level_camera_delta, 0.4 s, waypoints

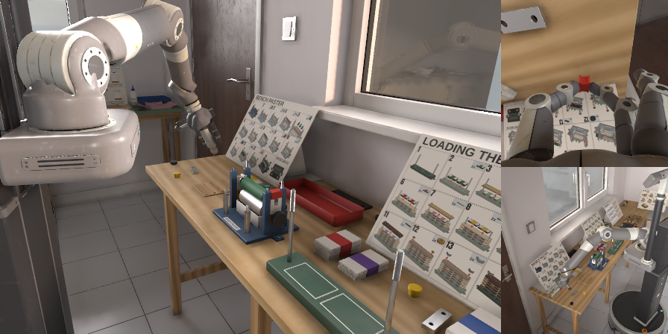R -142 399 1400, 40 91 10, -16 -4 99, 14, tips 0 -20 176, 30 95 176, 0 17 178, -30 95 176. Base. Camera 463, 0 32 95, 100 -2 0

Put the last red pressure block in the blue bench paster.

R511487456500533500486t500517493i500500499m500474488r500500500 B500500500
